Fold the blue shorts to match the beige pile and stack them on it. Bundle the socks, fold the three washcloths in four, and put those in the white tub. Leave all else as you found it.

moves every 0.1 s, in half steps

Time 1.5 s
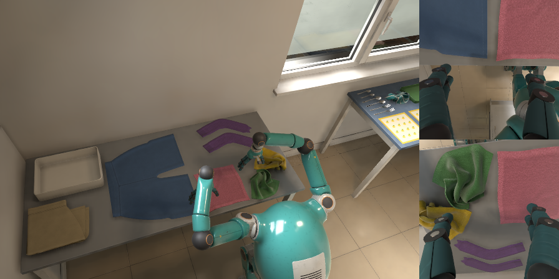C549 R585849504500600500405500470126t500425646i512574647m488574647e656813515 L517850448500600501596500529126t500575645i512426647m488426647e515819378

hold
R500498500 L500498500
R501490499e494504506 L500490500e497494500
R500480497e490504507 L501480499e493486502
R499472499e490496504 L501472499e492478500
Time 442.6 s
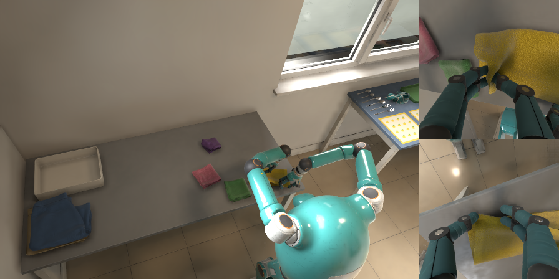C549 R643885493476597498403476492037t500473644i512527646m488528646e726800500 L604873507460591496591540508000t500510646i512494648m488495647e575797461

Ri500498500
Rt500500501
Rt500499501m500500501
R500500500 L502502501
R502500501 L502504499
R504500501m500499500 L501506496
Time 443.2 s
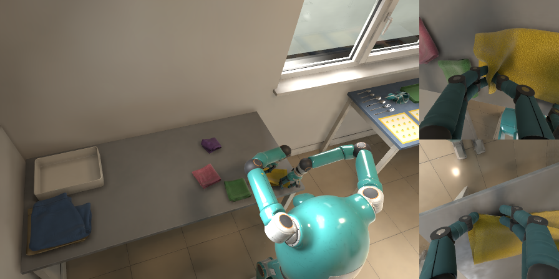C549 R643885493476597498403476492036t500473645i512526646m488526647e727800500 L605873507460591496591540508000t500510646i512494648m488495647e575797462

R506500502 L502508494
R506500502 L504508495
R506500502 L506508495
R506500502t500498501i500502501m500502500 L504508495
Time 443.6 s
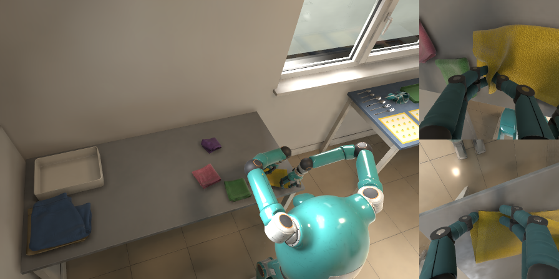C549 R644885494476597498403476492036t500473645i512526646m488526646e728799500 L605874506460591496591541508000t500510646i512494648m488495647e575798461

R506500502t500493501i500507501m500507500 L504508495
R506500502 L503508497
R506500502t500495500 L503508497
L501506496
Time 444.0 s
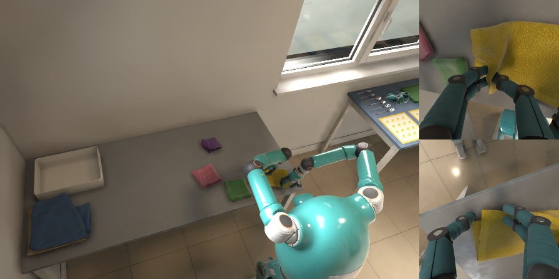C549 R646885494476597498403476492049t500466646i512532647m488532647e729799500 L606876505460591496591541508000t500510646i512494648m488495647e576799461

R502500501 L501504498
L500502500
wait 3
Lt500472483i500524487m500521488
L500500500501500498500t500487492i500509494m500506495
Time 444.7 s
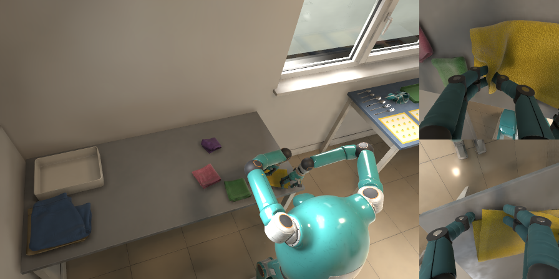C549 R646885494476597498403476492050t500466646i512533647m488533647e729799500 L606877505460591496591541508000t500510646i512494648m488495647e576799461

Lt500513499i500484499m500482500
L500498500501500498500t500527500i500475499m500474500
Lt500530501i500472500m500471501
L500498500501500498500t500519500i500479500m500480500
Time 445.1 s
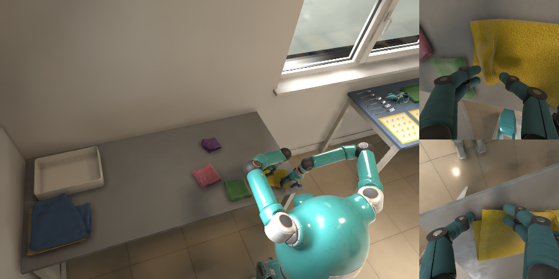C549 R646885494476597498403476492050t500466646i512533647m488533647e729799500 L606876505461592497592539508042t500532646i512473647m488473647e575799461

Lt500507500i500489500m500490500
L498500499501500498500t500501500i500496500
Lt500499500m500499500
L500500500499500498500
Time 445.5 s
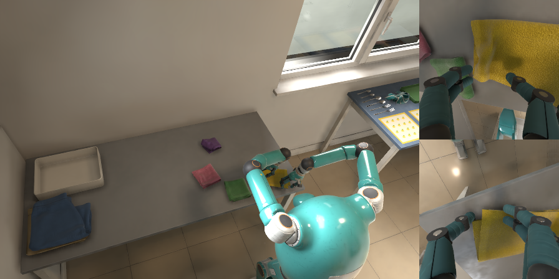C549 R646885494476597498403476492050t500466646i512533647m488533647e729799500 L606876505462592497592538508058t500539645i512463647m488463647e574799461

hold
L500500500501500498500
L500500500501500496500
L500498500
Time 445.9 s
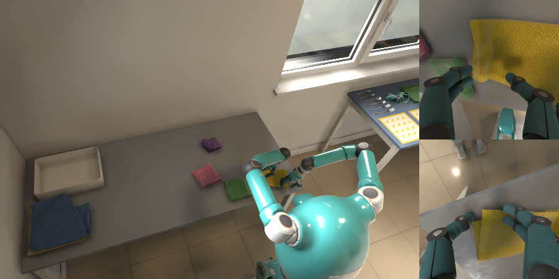C549 R646885494476597498403476492050t500466646i512533647m488533647e729799500 L606876505463593497593537508058t500538645i512463647m488463647e573799461

hold
L500498500501500498500
hold
L500500500501500498500
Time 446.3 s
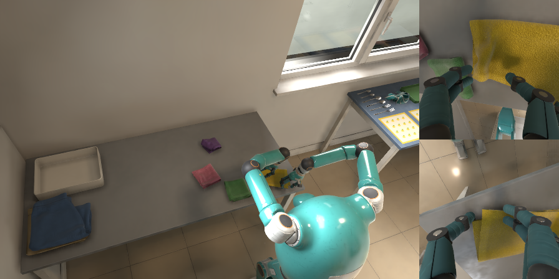C549 R646885494476597498403476492050t500466646i512533647m488533647e729799500 L606876505465594497593535508058t500538645i512463647m488463647e572799460

hold
hold
R500496500 L498496499499500496500
R500492500 L496492499500500494500
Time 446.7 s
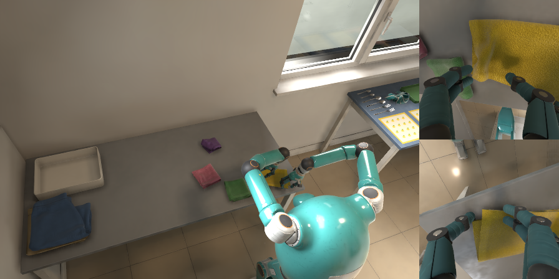C549 R646885494476597497403476492050t500466646i512533647m488533647e729799500 L606876505467594497594533508058t500538645i512463647m488463647e571799460

R500488500 L494486498500500492500
R500486500 L494484498501500488500
R500482500 L494482500502500486500
R500480500 L492482500500500485500
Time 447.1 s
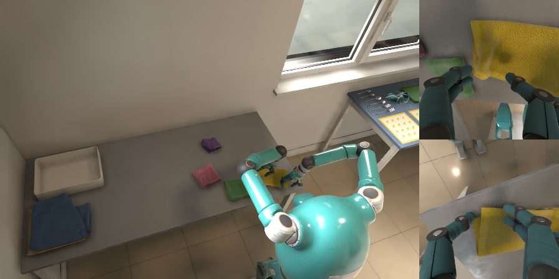C549 R646882494476597498403476492050t500466646i512533647m488533647e730797499 L605872505475597498596525509058t500538645i512463647m488463647e566797458

R500482500 L492482500500500485500
R500486500 L494482500502500486500
R500488500 L494486498501500490500
R500490500 L496490499500500492500
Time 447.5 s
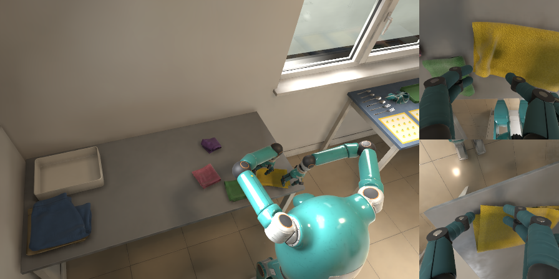C549 R646879494476597498403476492050t500466646i512533647m488533647e730795499 L604869505484599499598516509058t500538645i512463647m488463647e560795456

R500494500 L498496499
hold
L500500500
hold
R499500502i500501500m500501500 L498498499
R500500506501500498500 L488494497501500498500
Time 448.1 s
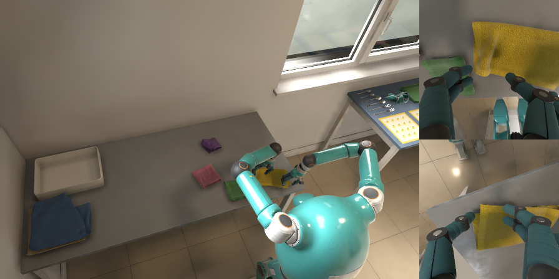C549 R646878494476597498403476492050t500466646i512533647m488533647e731795499 L603868505486599499599514509058t500538645i512463647m488463647e558795455

R501498511 L477488491
R500498515501502496500 L464480488499500496500
R501498519501504496500 L453474484500498494500
R502500521500502494500 L443474480500498494500
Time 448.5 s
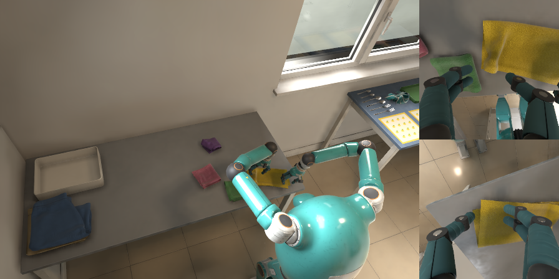C549 R646877497478598498403478493050t500466646i512533647m488533646e730794500 L596864503489599500599511509058t500538645i512463647m488463647e551793451

R502500523500502494500e486490504 L440474478500500494500
R500500523502502494500 L438476478500500492500
R500500521502504494500 L434478477500500492500
R501500517 L432484476499500496500
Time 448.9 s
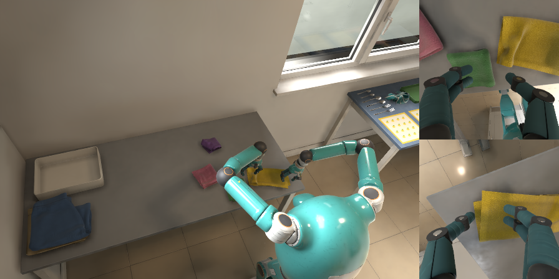C549 R647878502482598499402482495050t500466646i512533647m488533646e727793500 L583859498494600500599506509058t500538645i512463647m488463647e538790441

R501500517501502498500 L434486477499500498500
R501502517501502498500 L434488477
R500502515499502498500 L434488477501500498500
R498502514499502498500 L432490474
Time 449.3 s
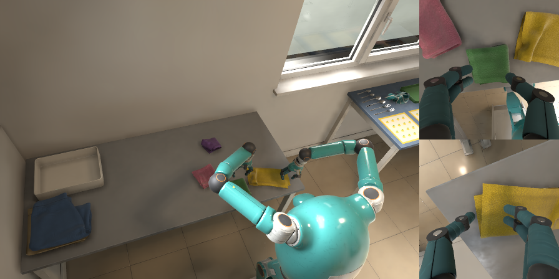C549 R647878505484599499401484496050t500466646i512533647m488533646e726793501 L570856493496600500599504509058t500538645i512463647m488463647e530788430

R500502515 L432490476499500498500
R501502513501500496500 L434490477
R501504513501502496500 L434492477
R501504513 L432494474501500498500
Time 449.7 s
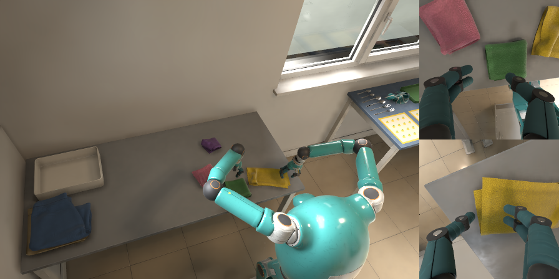C549 R647878508486599500401486497050t500466646i512533647m488533646e724793501 L554854487497600500600503509058t500538645i512463647m488463647e524786420

R501504511501502498500 L432494474
R500504508 L432494474
R498504506501502498500 L432496476499500498500
R500506506 L438496478
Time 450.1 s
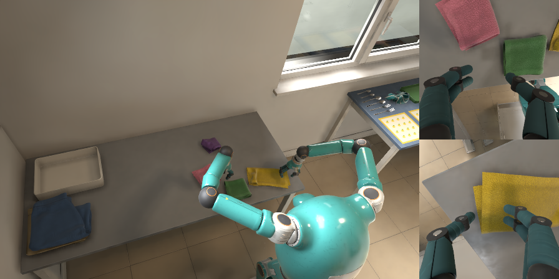C549 R647879510487599500401487498050t500466646i512533647m488533646e724794501 L539853482499600500600501509058t500538645i512463647m488463647e520785410

R500504506501500498500 L445498480e492490471
R499504504 L457498483e494490477
R499502502501502498500 L466498488e497494482
L481502493
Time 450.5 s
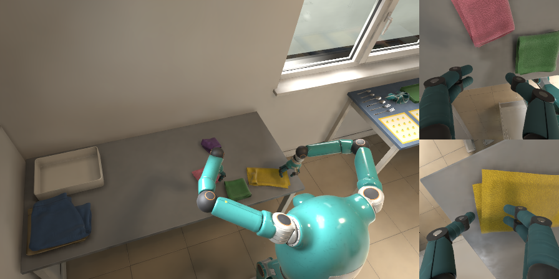C549 R647880511488599500401488498050t500466646i512533647m488533646e722794501 L530852479500600500600500509058t500538645i512463647m488463647e518784405

R500500500500500500500
hold
R500500500
hold
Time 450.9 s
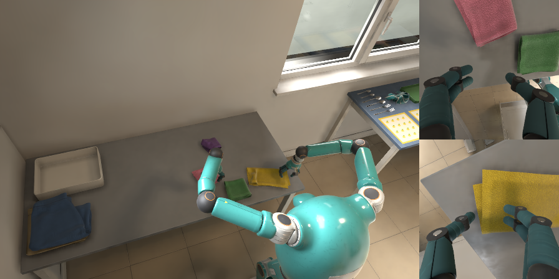C549 R647880511489599500401489499050t500466646i512533647m488533646e722794501 L528852478499600500600501509058t500538645i512463647m488463647e518784405

hold
L500500500501500498500
hold
hold
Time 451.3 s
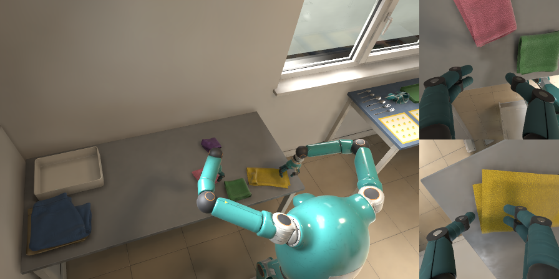C549 R647880511489599500401489499050t500466646i512533647m488533646e722794501 L528852478500600500600500509058t500538645i512463647m488463647e518784405

hold
R500502500
R500506500
R500512500
R500514500
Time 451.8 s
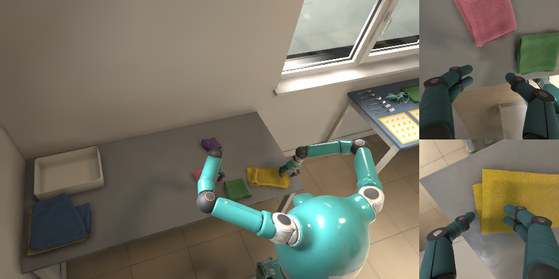C549 R647881511489599500401489499050t500466646i512533647m488533646e722795501 L528852478500600500600500509058t500538645i512463647m488463647e518784405

R500516500
R500518500
R500516500
R500514500
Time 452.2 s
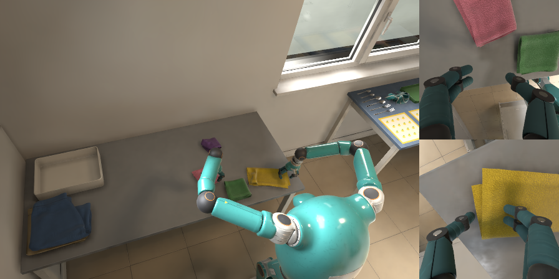C549 R647885511489599500401489499050t500466646i512533647m488533646e722797501 L528852478500600500600500509058t500538645i512463647m488463647e518784405

R500512500
R500510500
hold
hold
R496502501499500502500t500504500i500496500m500496500
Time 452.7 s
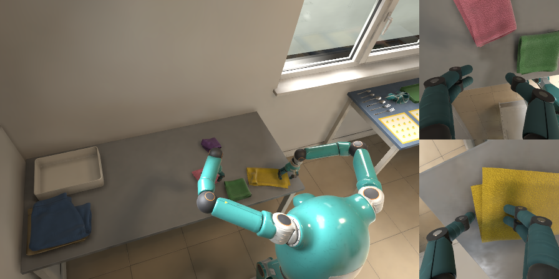C549 R647887511489599500401489499050t500466646i512533647m488533646e721798501 L528852478500600500600500509058t500538645i512463647m488463647e518784405

R492502500499500504500t500505500i500495500m500495500
R490502499500500506500t500505500i500495500m500495500
R490502499t500505500i500495500m500495500
R492502500500500506500t500505500i500495500m500495500
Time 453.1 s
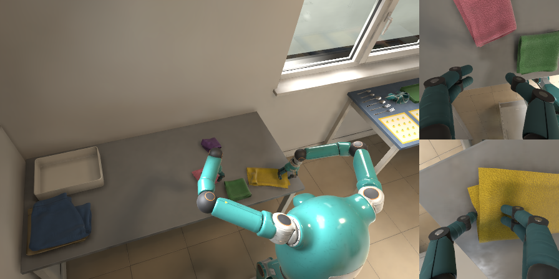C549 R645887511486599500401486499042t500469646i512528647m488529646e721799501 L528852478500600500600500509058t500538645i512463647m488463647e518784405

R491504502t500505500i500495500m500495500
R494504500500500506500t500505500i500495500m500495500
R492504500500500506500t500505500i500495500m500495500
R494504500498500506500t500505500i500495500m500495500
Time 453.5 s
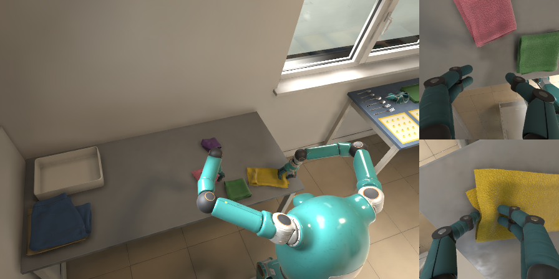C549 R644886511483598500402483499031t500474646i512523647m488523646e722799501 L528852478500600500600500509058t500538645i512463647m488463647e518784405

R494504500498500506500t500505500i500495500m500495500
R494504500500500506500t500505500i500495500m500495500
R494504498500500506500t500505500i500495500m500495500
R496504499500500506500t500505500i500494500m500495500
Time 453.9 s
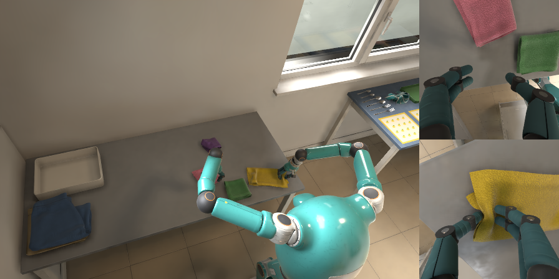C549 R642886511479598500402479499020t500480645i512517647m488517647e723800501 L528852478500600500600500509058t500538645i512463647m488463647e518784405

R496504501500500506500t500505500i500494500m500495500
R496504501500500506500t500505500i500494500m500495500
R496504499t500505500i500494499m500495500
R498504499499500504500t500505500i500493499m500494500
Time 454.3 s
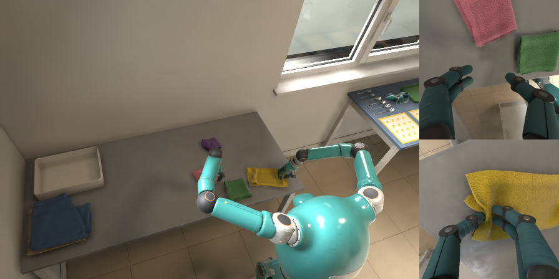C549 R641886511475597500403475499011t500484646i512512647m488512647e724801500 L528852478500600500600500509058t500538645i512463647m488463647e518784405

R498504499498500506500t500506499i500493499m500494499
R498506499t500501499i500493499m500493499
Ri500498499m500493499
hold
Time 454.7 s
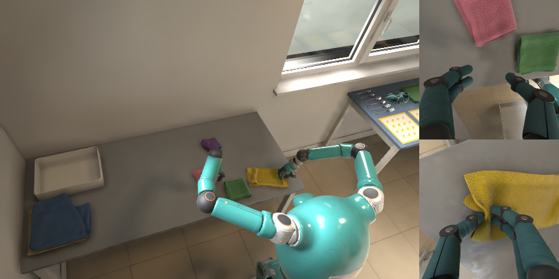C549 R641886511472596500404472499009t500483646i512510648m488509647e725801500 L528852478500600500600500509058t500538645i512463647m488463647e518784405

Rm500493499
Rt500512496i500489496m500491496
Rt500523489i500481491m500483490
Rt500531483i500475487m500476486
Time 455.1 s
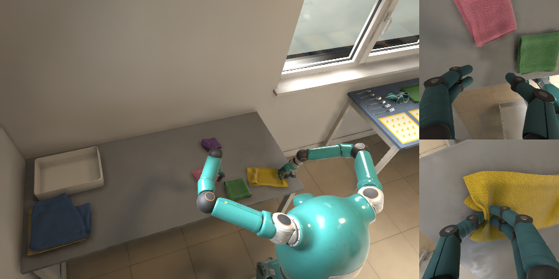C549 R641886511472596500404472499004t500486645i512507646m488506646e725801500 L528852478500600500600500509058t500538645i512463647m488463647e518784405

Rt500530483
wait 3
R501498498501500496500
R498488499500500492500
R494480500499500489500e477478508
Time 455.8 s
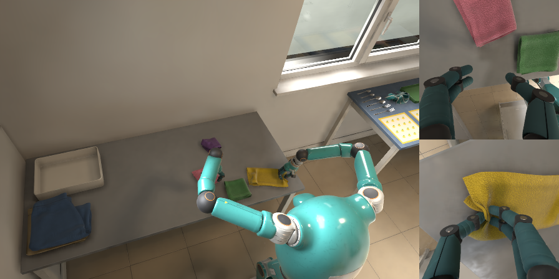C549 R641885511475597500403475499002t500487645i512506646m488506646e724800501 L528852478500600500600500509058t500538645i512463647m488463647e518784405

R489474501499500487500
R485468500500500485500
R481466501503500484500t500528484
R475470501501500482500
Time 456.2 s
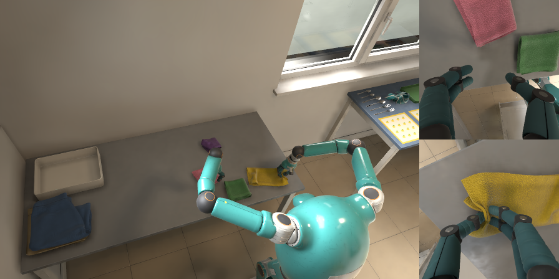C549 R638879511485599500401485499002t500487645i512506646m488506646e717795502 L528852478500600500600500509058t500538645i512463647m488463647e518784405

R470474502501500482500
R468476503503500482500
R468478503503500484500m500478488
R466480501503500484500
